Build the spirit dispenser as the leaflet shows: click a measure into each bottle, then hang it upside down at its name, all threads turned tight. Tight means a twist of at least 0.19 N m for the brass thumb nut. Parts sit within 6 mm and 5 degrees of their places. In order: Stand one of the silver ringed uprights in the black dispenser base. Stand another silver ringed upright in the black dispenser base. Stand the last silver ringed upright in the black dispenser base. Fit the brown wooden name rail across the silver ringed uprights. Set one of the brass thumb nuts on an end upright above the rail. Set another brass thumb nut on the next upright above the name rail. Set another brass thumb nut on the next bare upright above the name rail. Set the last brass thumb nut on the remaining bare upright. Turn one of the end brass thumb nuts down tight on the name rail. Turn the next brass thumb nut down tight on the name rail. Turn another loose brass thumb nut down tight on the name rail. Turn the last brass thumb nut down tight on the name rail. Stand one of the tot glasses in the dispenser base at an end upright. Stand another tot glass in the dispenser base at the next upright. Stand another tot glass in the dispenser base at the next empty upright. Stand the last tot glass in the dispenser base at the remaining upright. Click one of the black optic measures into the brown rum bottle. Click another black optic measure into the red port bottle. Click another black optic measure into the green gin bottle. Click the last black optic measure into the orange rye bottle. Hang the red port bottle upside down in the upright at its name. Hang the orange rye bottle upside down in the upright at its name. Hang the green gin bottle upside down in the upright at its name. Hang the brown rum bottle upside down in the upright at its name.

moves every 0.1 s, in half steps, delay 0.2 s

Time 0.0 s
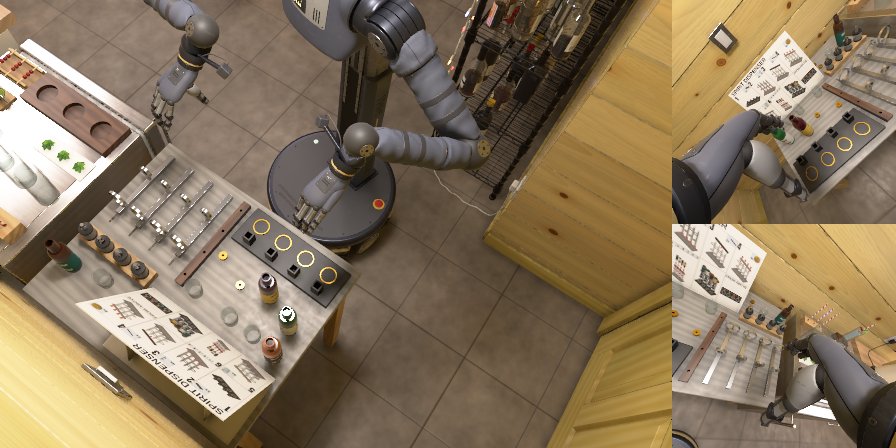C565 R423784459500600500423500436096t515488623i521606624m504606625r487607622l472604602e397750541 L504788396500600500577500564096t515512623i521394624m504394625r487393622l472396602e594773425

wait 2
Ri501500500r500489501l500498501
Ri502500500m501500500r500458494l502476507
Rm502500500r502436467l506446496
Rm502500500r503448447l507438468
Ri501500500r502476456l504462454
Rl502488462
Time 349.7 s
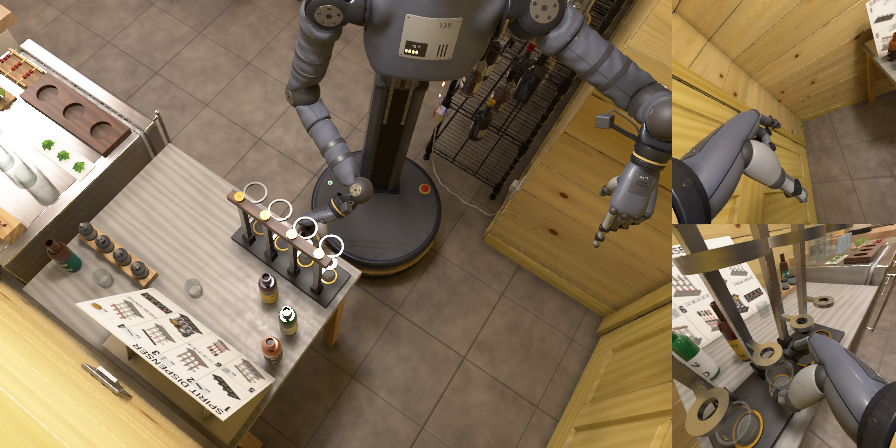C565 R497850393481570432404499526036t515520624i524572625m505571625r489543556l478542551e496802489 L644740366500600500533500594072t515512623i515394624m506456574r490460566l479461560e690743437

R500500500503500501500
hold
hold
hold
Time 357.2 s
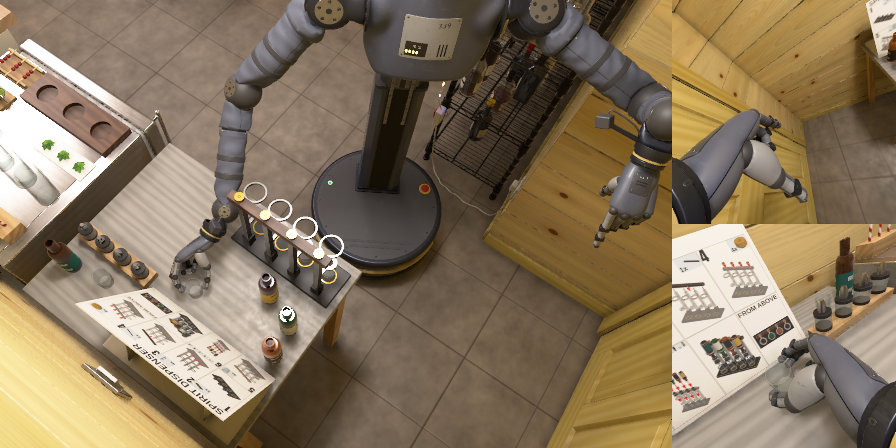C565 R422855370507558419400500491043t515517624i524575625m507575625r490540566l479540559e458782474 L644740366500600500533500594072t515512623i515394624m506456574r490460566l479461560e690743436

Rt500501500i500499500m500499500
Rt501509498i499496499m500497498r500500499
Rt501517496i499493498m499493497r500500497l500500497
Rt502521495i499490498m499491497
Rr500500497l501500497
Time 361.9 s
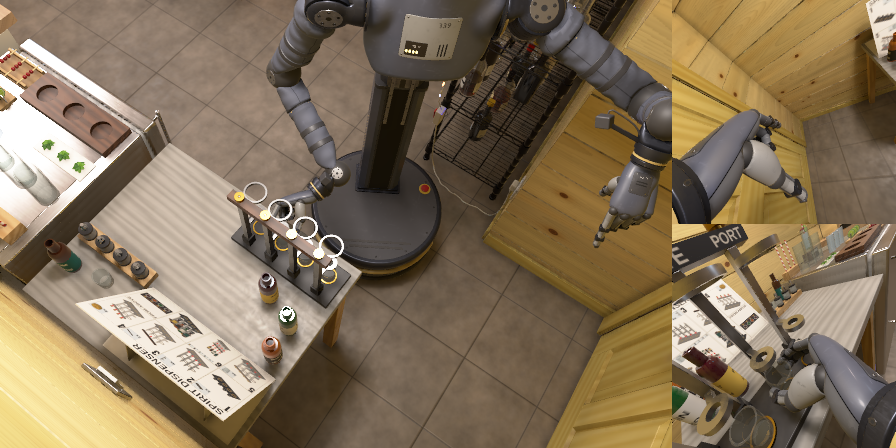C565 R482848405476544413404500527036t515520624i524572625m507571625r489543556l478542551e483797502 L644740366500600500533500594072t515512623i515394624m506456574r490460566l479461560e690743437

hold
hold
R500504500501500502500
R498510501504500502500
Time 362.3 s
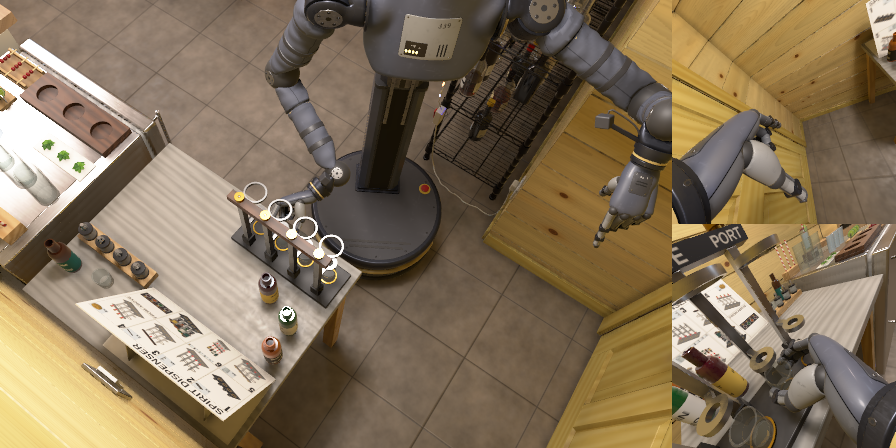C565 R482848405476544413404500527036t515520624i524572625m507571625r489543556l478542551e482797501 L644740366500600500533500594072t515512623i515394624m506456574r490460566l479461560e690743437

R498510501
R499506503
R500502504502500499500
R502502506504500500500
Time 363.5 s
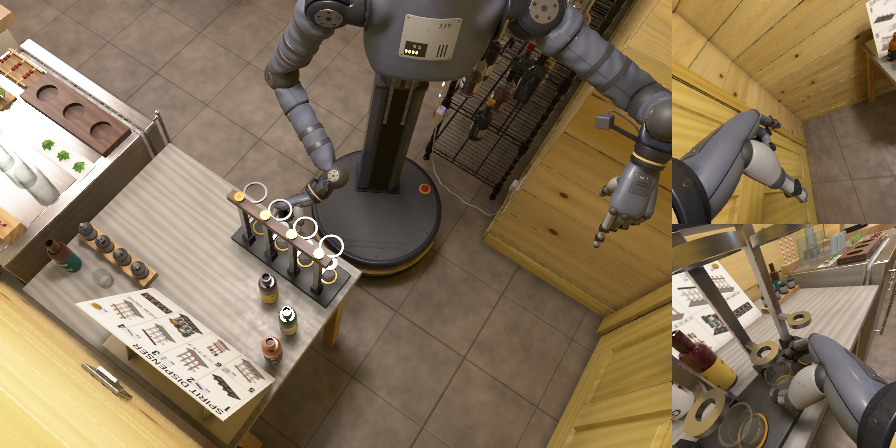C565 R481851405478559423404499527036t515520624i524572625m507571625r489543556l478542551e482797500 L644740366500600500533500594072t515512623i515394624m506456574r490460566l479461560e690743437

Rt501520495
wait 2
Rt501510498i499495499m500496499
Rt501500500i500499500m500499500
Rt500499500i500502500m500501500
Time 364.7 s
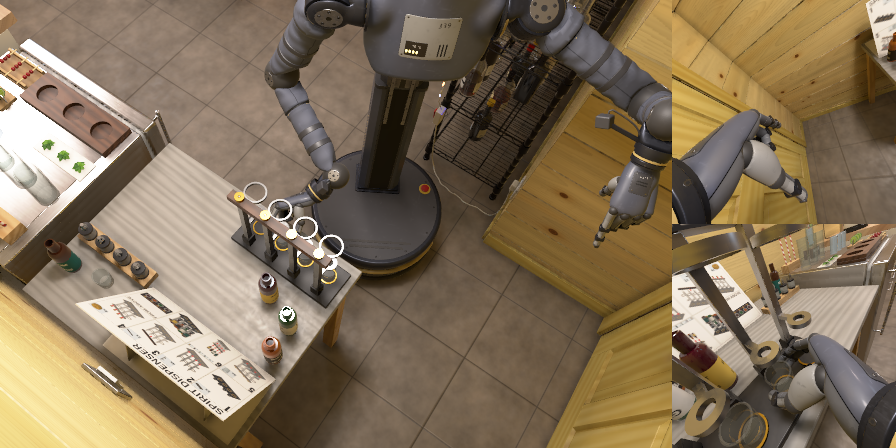C565 R481851405478559423404499527047t515515624i524577626m507577626r489543556l478542551e482797500 L644740366500600500533500594072t515512623i515394624m506456574r490460566l479461560e690743437

Rr501497504l501499504
hold
Rr500499503
Rr500500502l500500502
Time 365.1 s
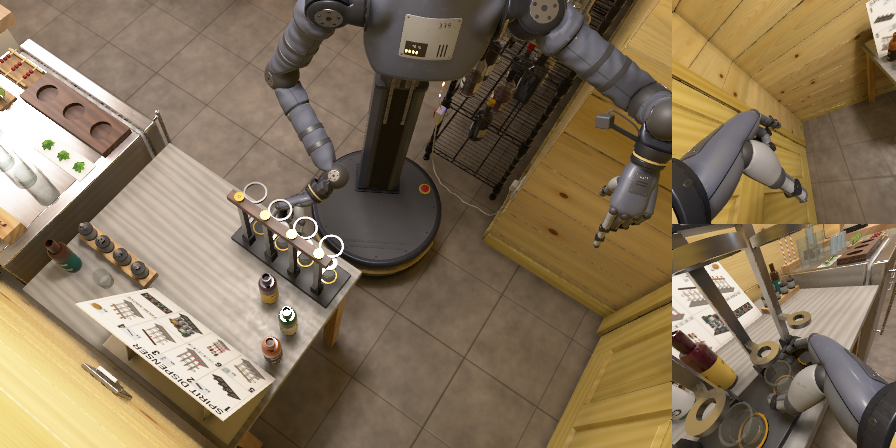C565 R481851405478559423404499527056t515511624i524582626m507582626r490541562l478539557e482797500 L644740366500600500533500594072t515512623i515394624m506456574r490460566l479461560e690743437

hold
Rr500500502
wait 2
R502494506t500501500
R504486517
R508476531
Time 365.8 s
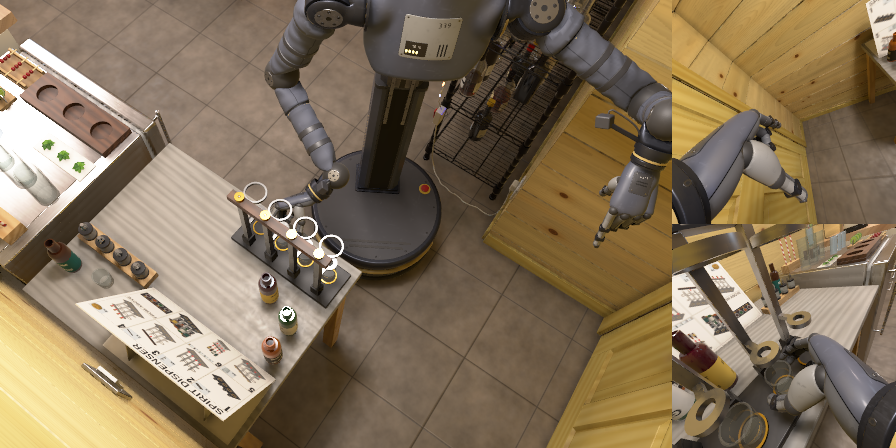C565 R481851405478559423404499527056t515511624i524582626m507582626r490540566l478539560e482797500 L644740366500600500533500594072t515512623i515394624m506456574r490460566l479461560e690743437

R512468545
R513462554e483482540
R512458559500502500500
R497452559
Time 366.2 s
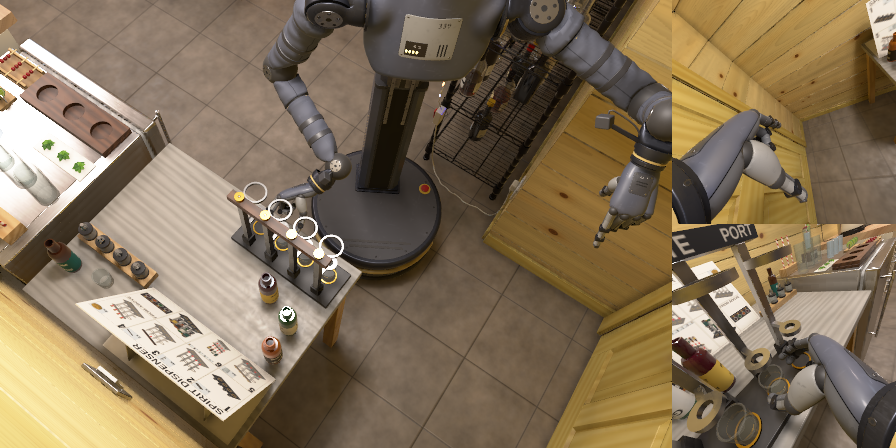C565 R483846411478559423404499527056t515512624i524582626m507582626r490540566l478539560e480795506 L644740366500600500533500594072t515512623i515394624m506456574r490460566l479461560e690743437

R478450554498504501500
R452450540
R433454521
R417468500e433452507
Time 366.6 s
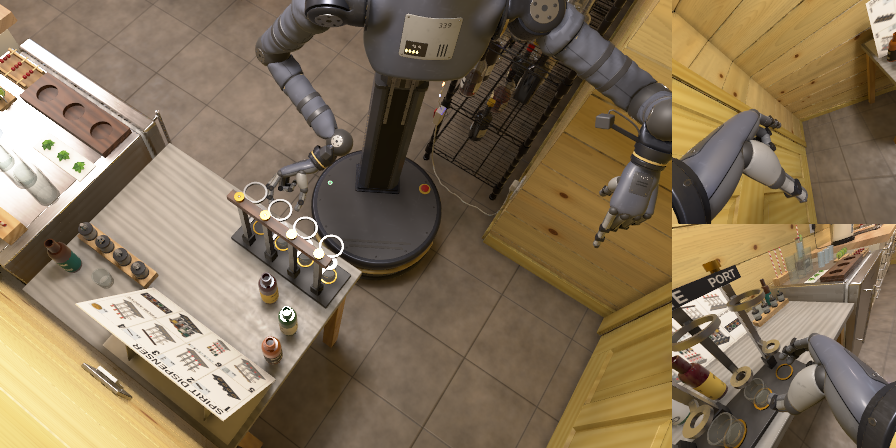C565 R482836424476559423404499529056t515512624i524582626m507582626r490540566l478539560e474789516 L644740366500600500533500594072t515512623i515394624m506456574r490460566l479461560e690743437

R412484485500498500500
R416502473
R426514466502498499500
R447516472
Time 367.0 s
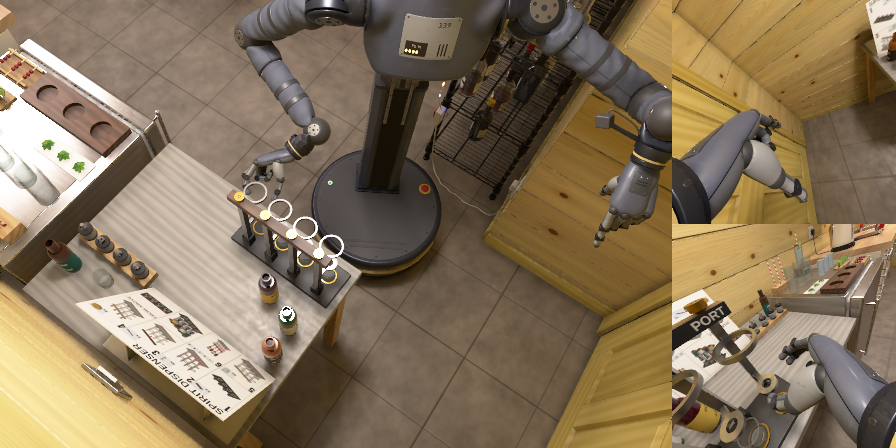C565 R465828425477559423404499528056t515512624i524582626m507582626r490540566l478539560e461779519 L644740366500600500533500594072t515512623i515394624m506456574r490460566l479461560e690743437

R468512483
R486508492
hold
hold
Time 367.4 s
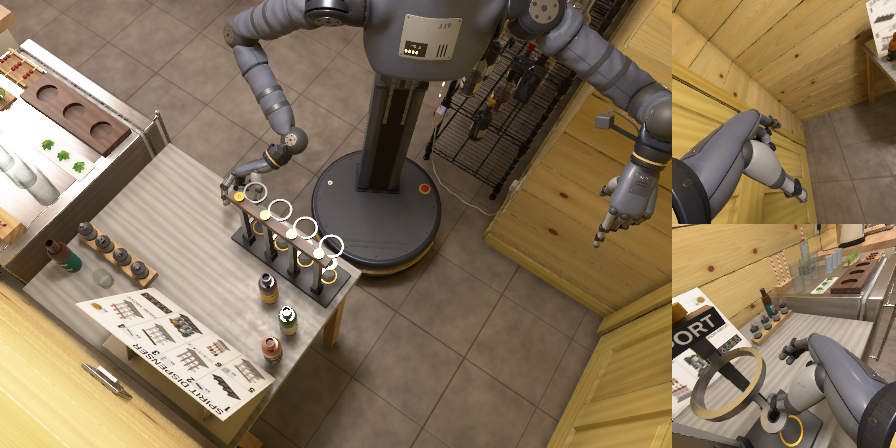C565 R453832419478560423404499527056t515512624i524582626m507582626r490540566l478539560e456776516 L644740366500600500533500594072t515512623i515394624m506456574r490460566l479461560e690743437

hold
hold
B500500499
B496500492
B490500479
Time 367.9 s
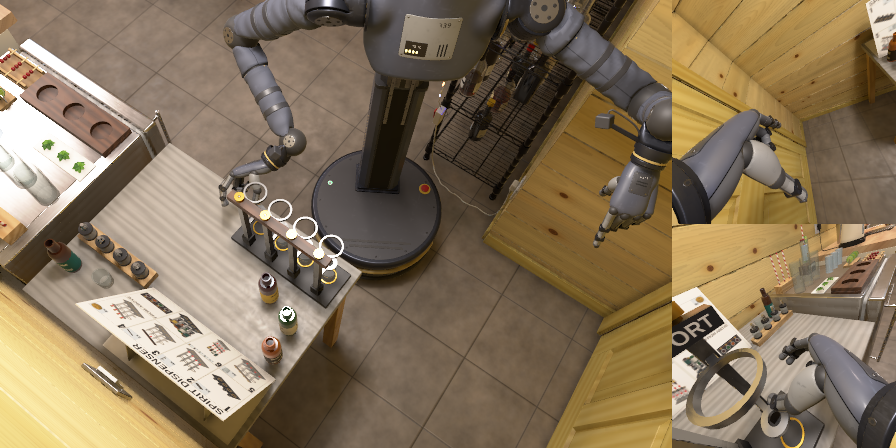C565 R452832419478560423404499527056t515512624i524582626m507582626r490540566l478539560e456776515 L644740366500600500533500594072t515512623i515394624m506456574r490460566l479461560e690743437

R498498504 L498498504 B483501462
B477501448
R498500508 L494496506 B472502438
R499500506 B469502432
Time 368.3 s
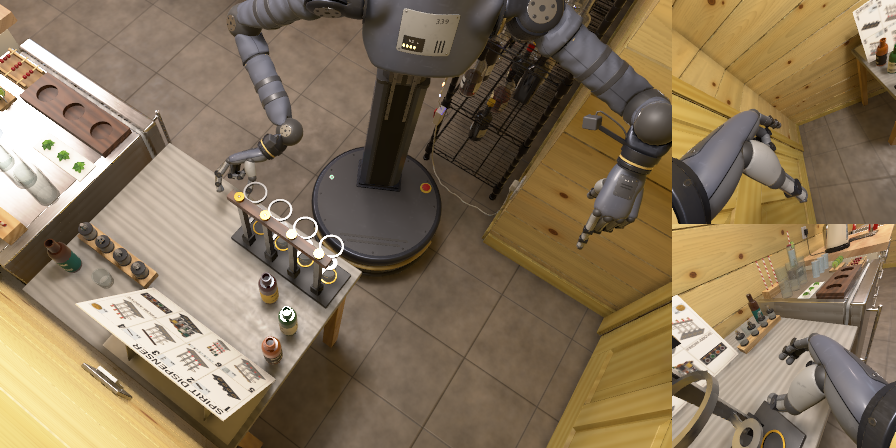C565 R447832433471560425406499535056t515512624i524582626m507582626r490540566l478539560e457776526 L633741365500600500540500592072t515512623i515394624m506456574r490460566l479461560e686743434

B468502428
B468502428
B469502430
B471502437
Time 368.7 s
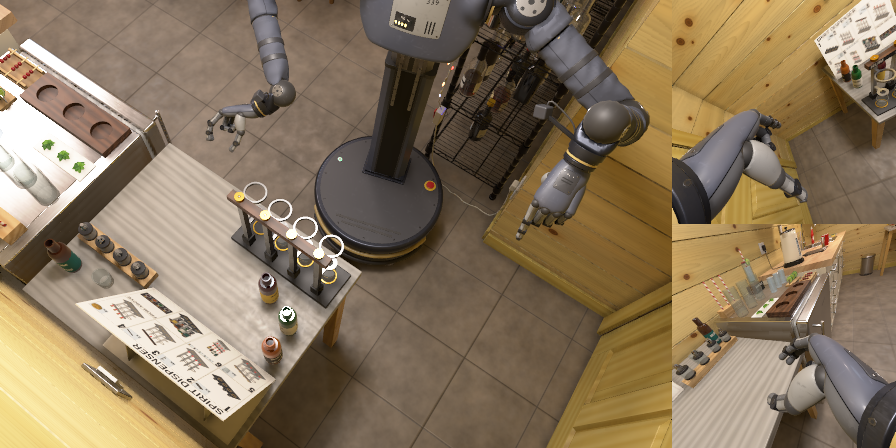C565 R437832474457560432415500553056t515512624i524582626m507582626r490540566l478539560e466776561 L606740369500600500558500581072t515512623i515394624m506456574r490460566l479461560e672743425

B476502448
B482501461
L502502496 B489501477
R500500493 B496501490
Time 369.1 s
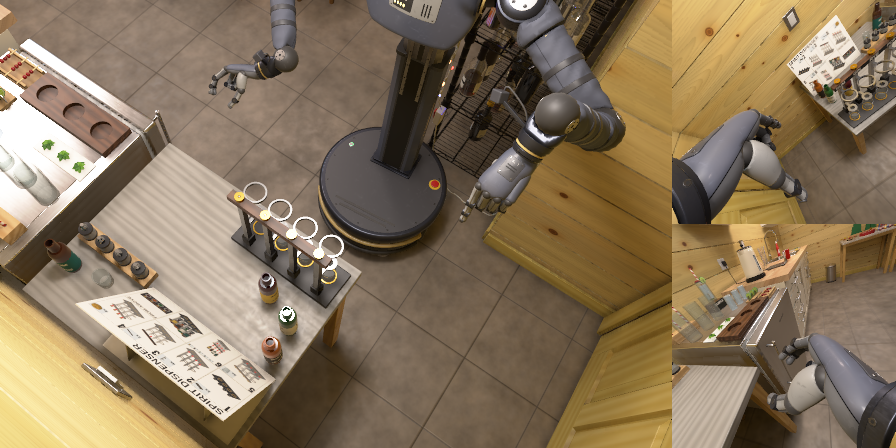C565 R436832510446560441426500568056t515512624i524582626m507582626r490540566l478539560e481776592 L583740377500600500572500570072t515512623i515394624m506456574r490460566l479461560e657743419

R500500493 L503504493 B507501493
L501502494 B521500484
L494502494 B535500471
B547499461
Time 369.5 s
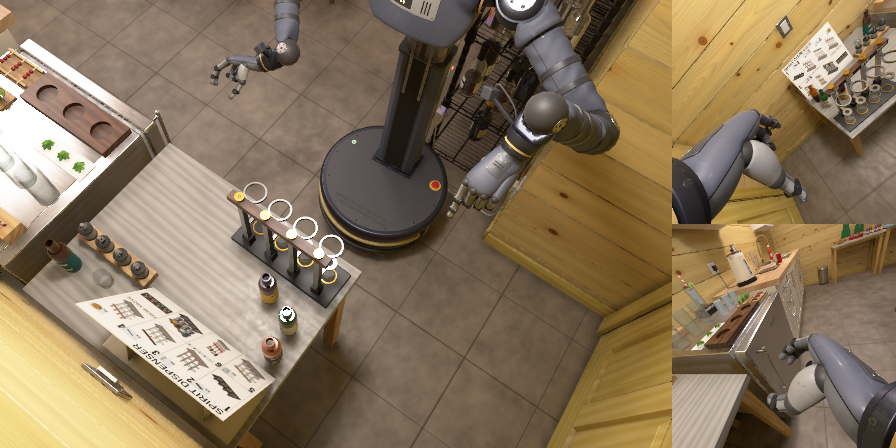C565 R436831515443559443429499570056t515512624i524582626m507582626r490540566l478539560e486776598 L578740376500600500574500567072t515512623i515394624m506456574r490460566l479461560e653743417

B555498454
R494504499 L491504494 B558498451
B556498454
B551498458
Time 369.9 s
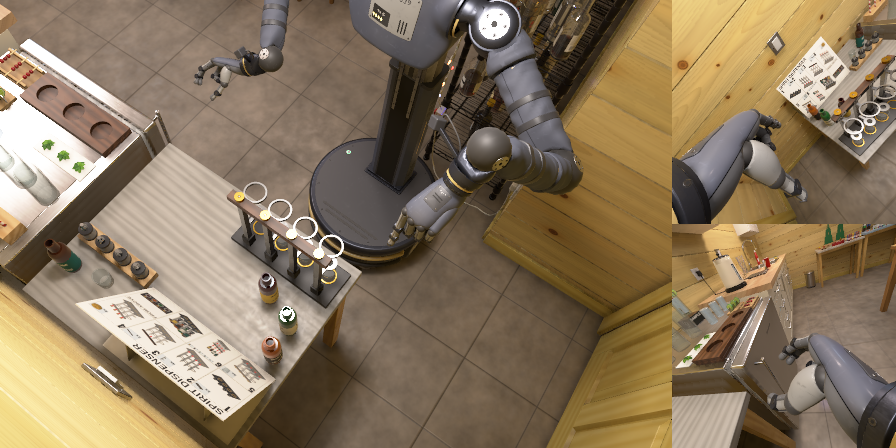C565 R422832515437560451438499579056t515512624i524582626m507582626r490540566l478539560e482776592 L545740359500600500582500557072t515512623i515394624m506456574r490460566l479461560e628743393

B542499465
R504498502 B529499476
L508496505 B515500486
R506496501 B505500500
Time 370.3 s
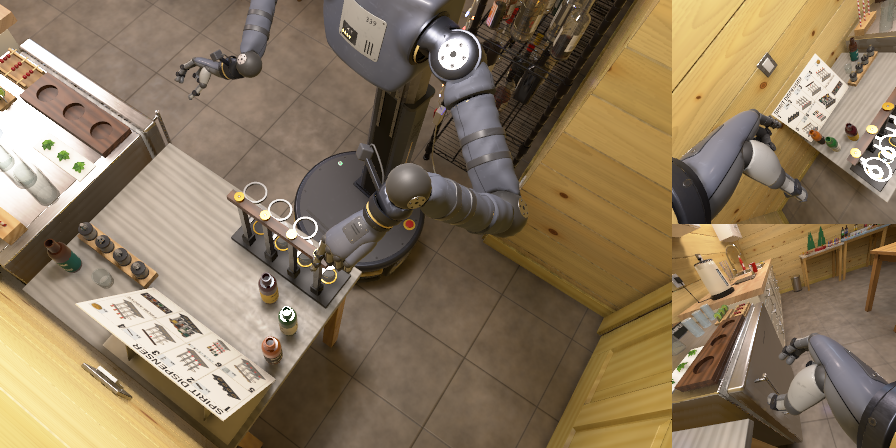C565 R408832517431560459448499585056t515512624i524582626m507582626r490540566l478539560e477776585 L512741347500600500588499547072t515512623i515394624m506456574r490460566l479461560e596743370

B503500517
B506500532
R500500496 L502502496 B510500544
R495502492502498499500 B514501554
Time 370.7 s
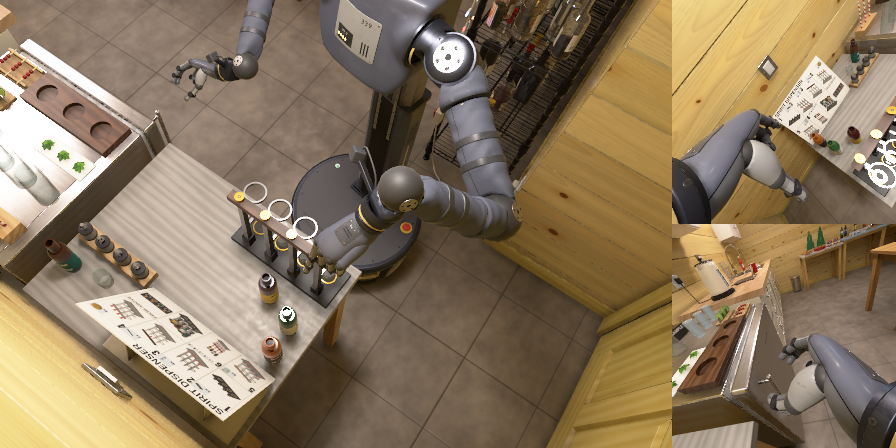C565 R406832513432559457447500585056t515512624i524582626m507582626r490540566l478539560e474776583 L513740346500600500588500548072t515512623i515394624m506456574r490460566l479461560e592743366

L497504492 B517501563
L503500498 B518501568
B518501570
B517501571
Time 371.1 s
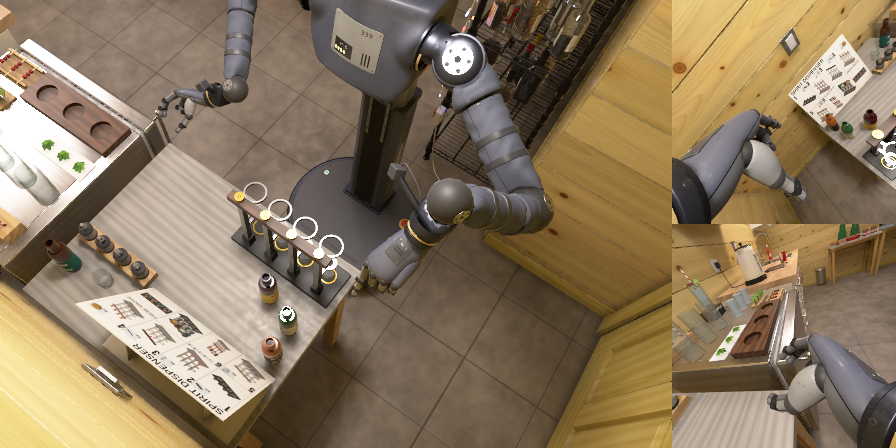C565 R401832482441560446432499573056t515512624i524582626m507582626r490540566l478539560e457776565 L535740336500600500578500563072t515512623i515394624m506456574r490460566l479461560e610743371

B517501568
R500500500 B516501562
B513501552
L498500501 B510501541
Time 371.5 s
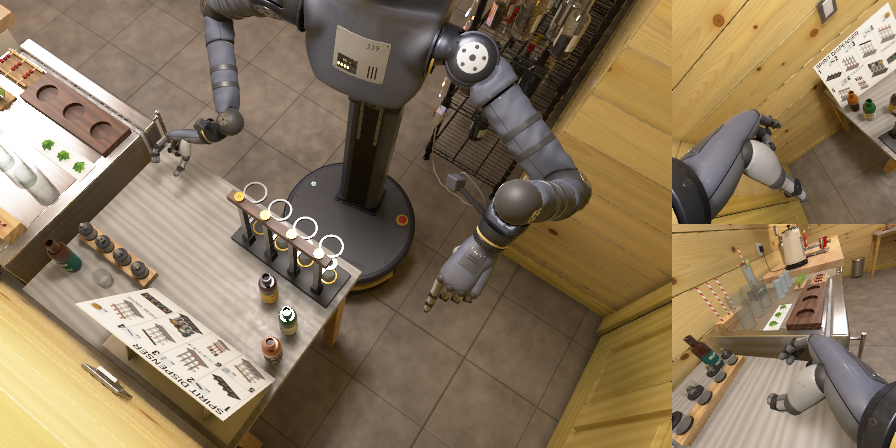C565 R402832445454560435418499557056t515512624i524582626m507582626r490540566l478539560e439776538 L565740332500600500563500578072t515512623i515394624m506456574r490460566l479461560e630743382

R500498504498500501500 B507501528
L498498504 B504500514
R499500506 L496498500
R498502504 L496498500
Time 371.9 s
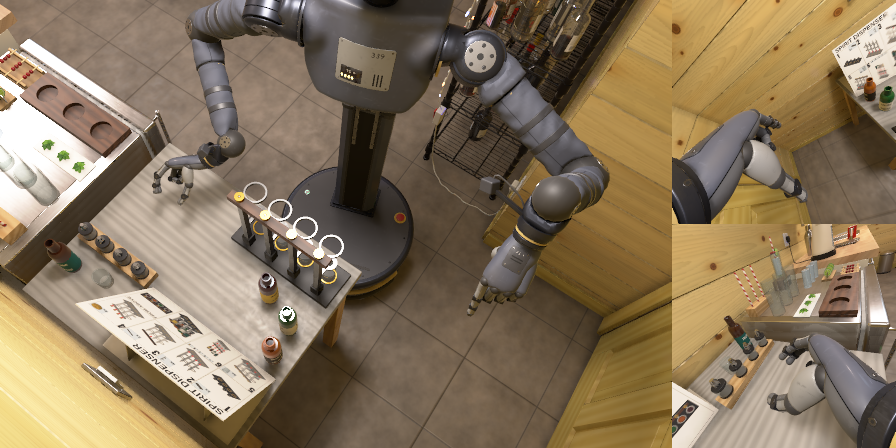C565 R406832426461560430412499548056t515512624i524582626m507582626r490540566l478539560e432776520 L581740331500600500553500585072t515512623i515394624m506456574r490460566l479461560e641743390

hold
hold
hold
hold
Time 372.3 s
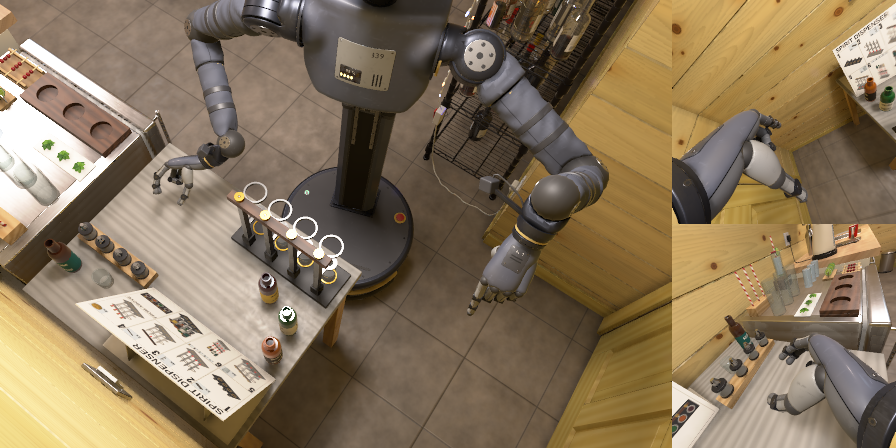C565 R406832427461560430412499548056t515512624i524582626m507582626r490540566l478539560e431776519 L580740332500600500553500585072t515512623i515394624m506456574r490460566l479461560e641743390

R498498494498498501500
R494492483492496503500
R491482468485490507500
R490474452479484508500
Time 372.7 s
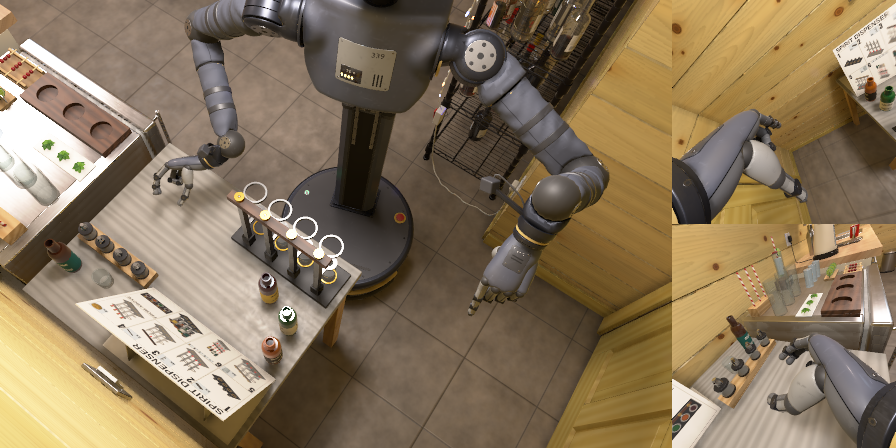C565 R406831425462558428412499547056t515512624i524582626m507582626r490540566l478539560e431776519 L581740331500600500553500585072t515512623i515394624m506456574r490460566l479461560e641743390

R491466437473480510500
R493458426470474512500
R500450417469466515500
R508448412469458515500
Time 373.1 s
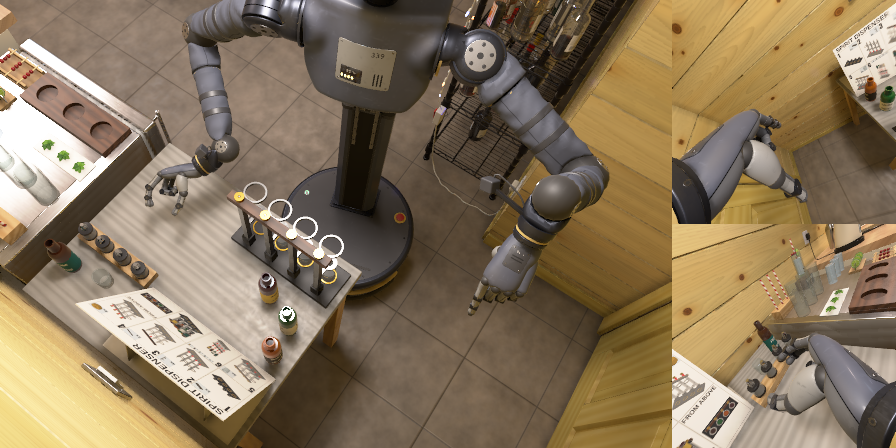C565 R404824413468542415406500535056t515512624i524582626m507582626r490540566l478539560e430776517 L581740331500600500553500585072t515512623i515394624m506456574r490460566l479461560e641743390

R517450408471452514500
R527454412475448513500e483500470
R534464416484444512500e483498470
R540478425496442512500e480494468
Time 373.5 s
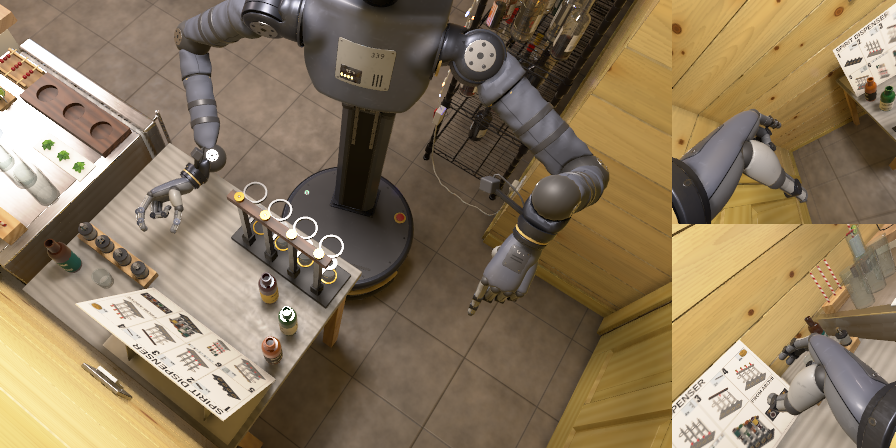C565 R408812392496519402400494503056t515512624i524582626m507582626r490540566l478539560e426776510 L581740331500600500553500585072t515512623i515394624m506456574r490460566l479461560e641743390

R536496434508442512500e476490466
R526520448519446512500e476488466
R510536460529454512500e476486466
R492540469538464511500e476486466
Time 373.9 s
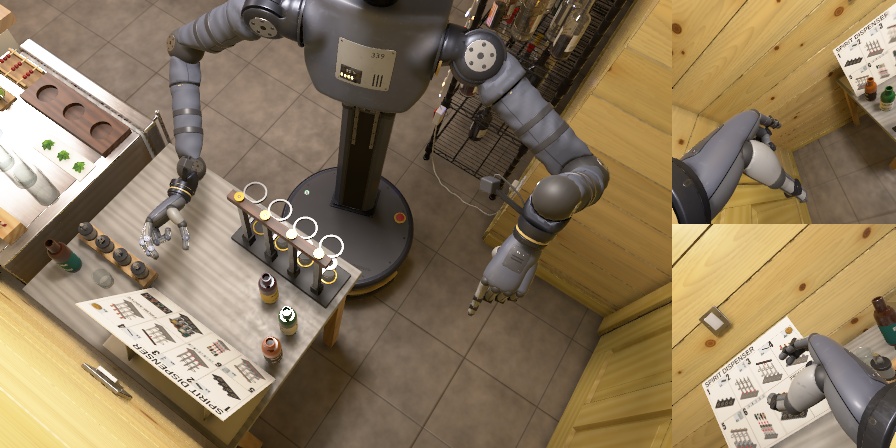C565 R417809376536520409409485461056t515512624i524582626m507582626r490540566l478539560e422775503 L581740331500600500553500585072t515512623i515394624m506456574r490460566l479461560e641743390

R469538477542478511500e479486466
R445538485545490511500e481486467
R426536495548500512500e482486469
R406532505549512514500e485486472
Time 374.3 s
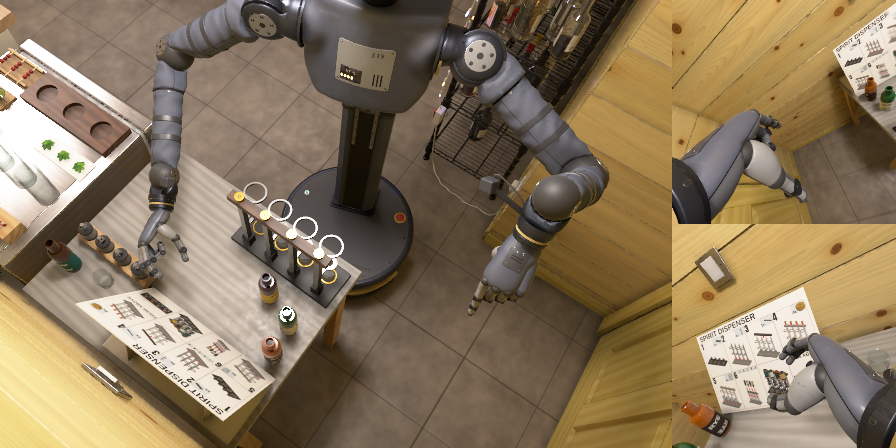C565 R414819371552547429422493438056t515512624i524582626m507582626r490540566l478539560e416772495 L581740331500600500553500585072t515512623i515394624m506456574r490460566l479461560e641743390

R397522513545522514500e486486474
R392512521540528515500e488488477
R393502525534532516500e489488479
R397492528530534517500e490488480
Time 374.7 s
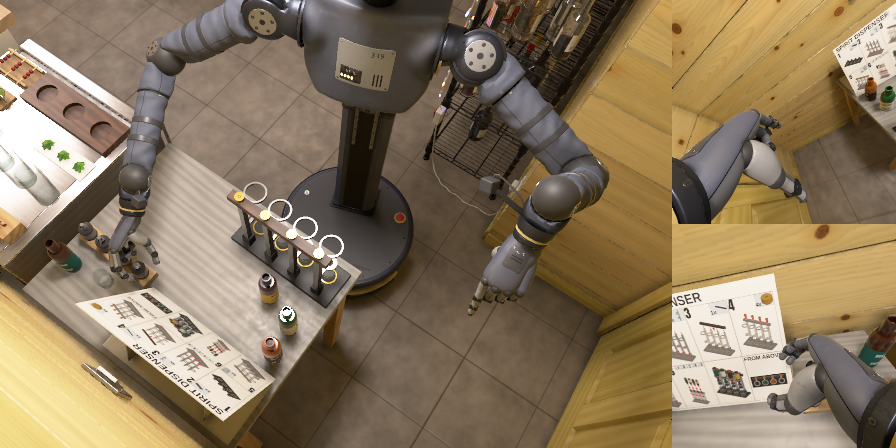C565 R393826373540574445415506447056t515512624i524582626m507582626r490540566l478539560e412769489 L581740331500600500553500585072t515512623i515394624m506456574r490460566l479461560e641743390

R408486530524532515500e491488482
R421484529520530513500e493490485
R436484526515526512500e494492487
R452484521511520510500
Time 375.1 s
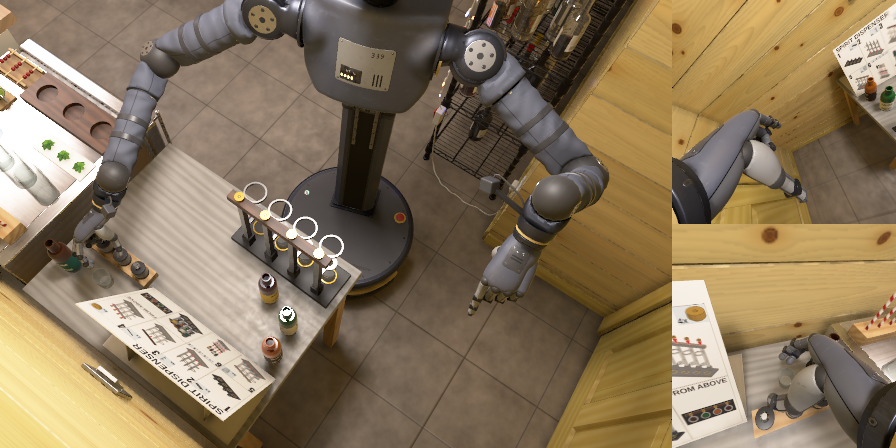C565 R370825380518587455404505471056t515512624i524582626m507582626r490540566l478539560e410766485 L581740331500600500553500585072t515512623i515394624m506456574r490460566l479461560e641743390

R469488515506514506500
R485494507502508503500
hold
R500500500
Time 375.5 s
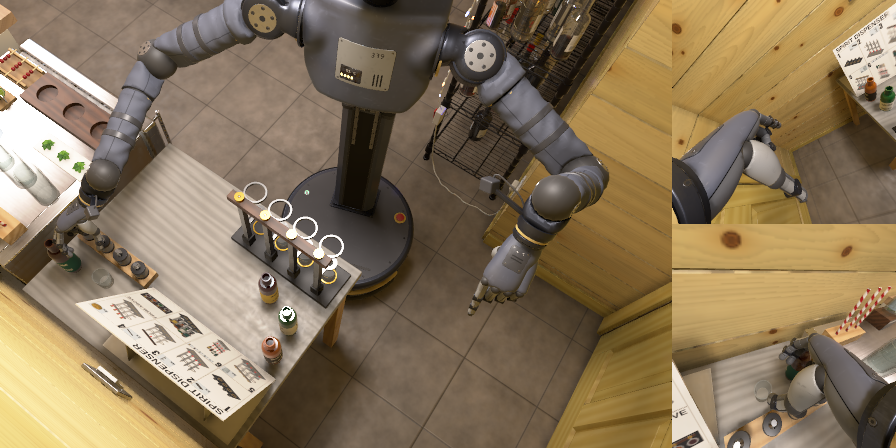C565 R360822384507591459401500485056t515512624i524582626m507582626r490540566l478539560e409764483 L581740331500600500553500585072t515512623i515394624m506456574r490460566l479461560e641743390

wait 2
R500514500
R501530502
R501550502
R501562502
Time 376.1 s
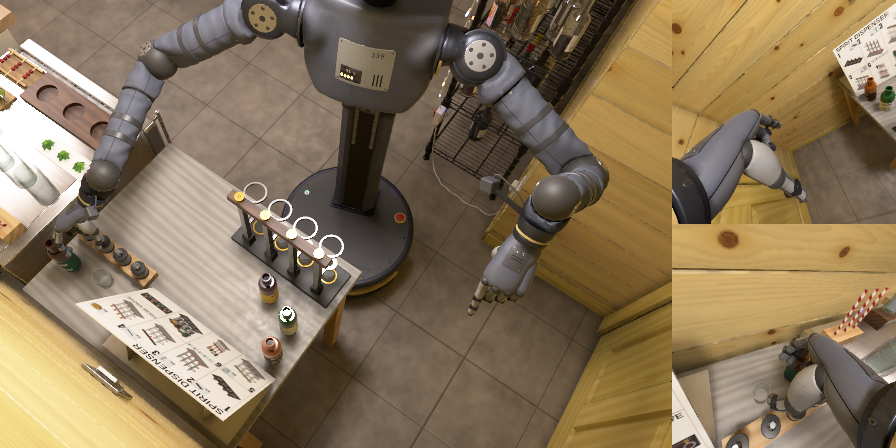C565 R360823384506591459401500485056t515512624i524582626m507582626r490540566l478539560e409765482 L581740331500600500553500585072t515512623i515394624m506456574r490460566l479461560e641743390

R502556499
R501538497
R500518500
hold
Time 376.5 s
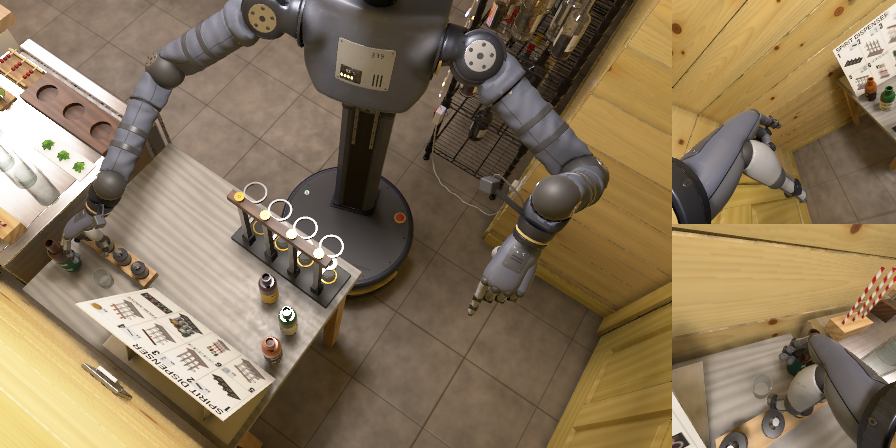C565 R360835384506591459401500485056t515512624i524582626m507582626r490540566l478539560e413770479 L581740331500600500553500585072t515512623i515394624m506456574r490460566l479461560e641743390

hold
R500498500
hold
hold
R501510494
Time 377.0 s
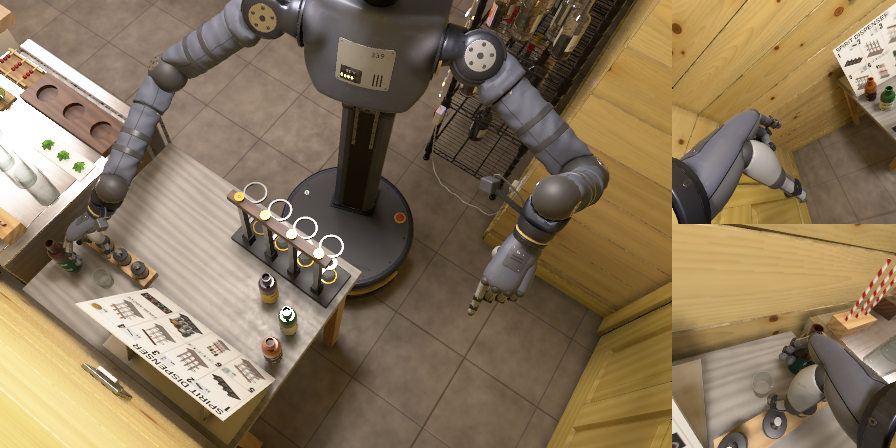C565 R360837384506591459401500485056t515512624i524582626m507582626r490540566l478539560e414771478 L581740331500600500553500585072t515512623i515394624m506456574r490460566l479461560e641743390

R502522489
R504540481
R506552475
R504554476
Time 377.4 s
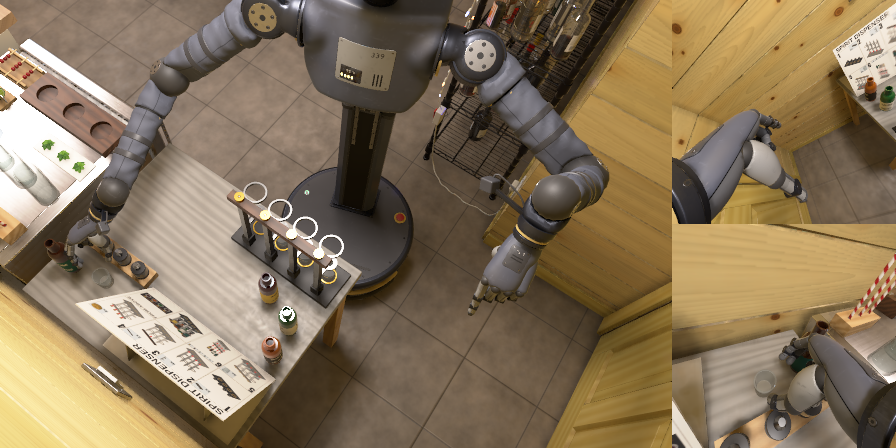C565 R360840383506591459401500485056t515512624i524582626m507582626r490540566l478539560e415772476 L581740332500600500553500585072t515512623i515394624m506456574r490460566l479461560e641743390

R503546479
R503530486
R503516493
R501506497
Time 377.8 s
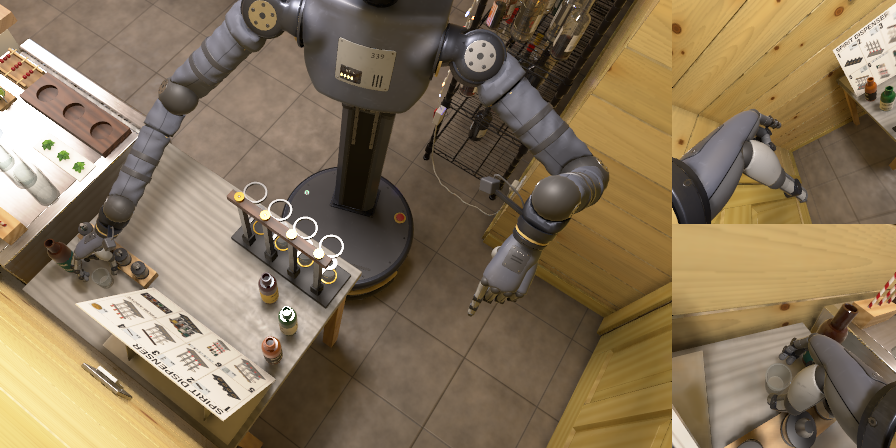C565 R361851377506591459401500485056t515512624i524582626m507582626r490540566l478539560e420777466 L581740331500600500553500585072t515512623i515394624m506456574r490460566l479461560e641743390

hold
hold
hold
hold
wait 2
